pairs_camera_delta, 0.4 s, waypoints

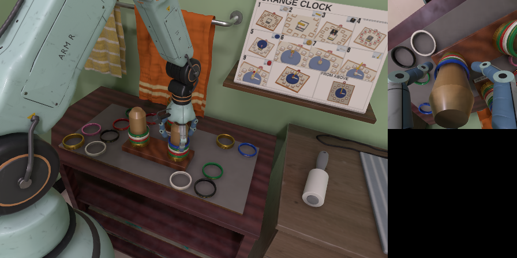R -50 30 824, -9 78 61, -20 -62 76, 84, tips 0 -50 147, 43 25 147, -44 25 147. Base. Camera 1411, 8 -78 -62

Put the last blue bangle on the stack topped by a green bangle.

position x=+6 y=-45 z=-35 rotation rx=+4.7 ry=+5.1 rz=+2.0 grip=+1 thumb thumb_x=+0 thumb_y=+0 thumb_z=+0 index index_x=+0 index_y=+0 index_z=+0 middle middle_x=-1 middle_y=+1 middle_z=+0
